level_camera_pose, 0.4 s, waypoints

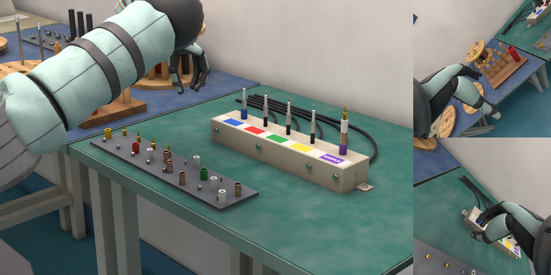R -45 412 1270, 1 100 1, 83 -1 56, 19, tips 13 24 105, 20 55 105, 6 55 105. L -519 254 1427, 0 100 0, -75 0 -66, 81, tips 13 10 103, 18 -89 104, 3 -90 105. Base. Camera 544, -1 38 93, 100 2 0
R489603567501600501583499556019t500500500i500500500m500500500 L370563607500600500425500434081t500500500i500500500m500500500 B500500500

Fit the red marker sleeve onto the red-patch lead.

R464620559501600501590499545019
